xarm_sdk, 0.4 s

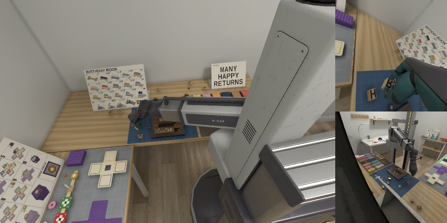R 387 560 83, 0 -1 -100, 76 65 -1, 7, tips 15 27 121, 15 65 122, 7 33 70, -8 29 64, -17 31 57. Base. Camera -271 419 848, 69 -6 -72, -17 -98 -8
arm.set_servo_cartesian([386.7, 560.2, 83.0, -179.5, 0.2, 130.9])
arm.set_gripper_position(60)
arm.move_thumb(14.9, 27.2, 121.5)
arm.move_index(15.4, 64.7, 122.5)
arm.move_middle(7.1, 32.8, 70.4)
arm.move_ring(-7.8, 28.7, 64.3)
arm.move_little(-17.0, 31.5, 56.5)
base.move(0.0, 0.0, 0.0)

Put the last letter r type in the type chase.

arm.set_servo_cartesian([376.0, 490.2, 89.4, -179.8, -0.5, 170.0])
arm.set_gripper_position(0)
arm.move_thumb(16.4, 44.1, 116.3)
arm.move_index(17.9, 49.2, 118.7)
arm.move_middle(7.1, 32.9, 70.3)
arm.move_ring(-8.1, 28.2, 64.0)
arm.move_little(-16.7, 31.4, 57.0)
base.move(0.1, 0.0, 0.0)
